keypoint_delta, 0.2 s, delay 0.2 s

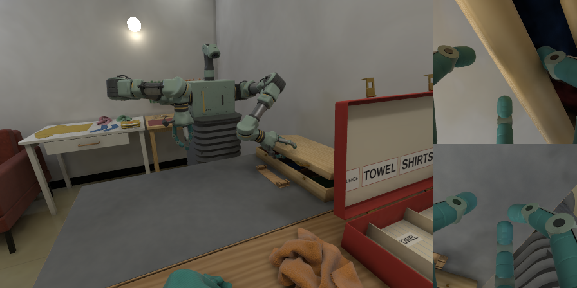R -150 295 824, 0 100 0, -35 0 94, 26, tips 0 -39 147, 11 6 147, -11 6 147. L 331 356 889, 88 45 15, -42 89 -16, 66, tips 0 42 147, 36 -20 147, -35 -20 147. Base. Camera 484, -1 34 94, 100 3 0

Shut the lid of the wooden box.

R500500500498500504501500496t500500500i500500500m501500500 L501502500502497501499505499t500499500i500501499m500500500 B500500500
